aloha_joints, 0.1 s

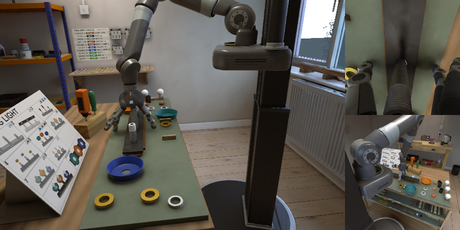R joints 8 61 32 109 -74 35 42, 523 158 50, 0 0 -100, 95 32 0, 152, tips 0 -91 177, 30 124 158, 0 90 179, -30 124 158. Torso joints 890. Base. Camera 123 1091 476, 21 -91 -35, -98 -21 -3
[0.147, 1.071, 0.555, 1.897, -1.294, 0.619, 0.737, 1.00, 0.000, -0.091, 0.177, 0.030, 0.124, 0.158, 0.000, 0.090, 0.179, -0.030, 0.124, 0.158, 0.890, 0.000, 0.000, 0.000]

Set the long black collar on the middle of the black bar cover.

[0.166, 1.039, 0.573, 1.917, -1.273, 0.634, 0.710, 0.94, 0.000, -0.082, 0.176, 0.030, 0.124, 0.157, 0.000, 0.081, 0.178, -0.030, 0.124, 0.157, 0.890, 0.000, 0.000, 0.001]
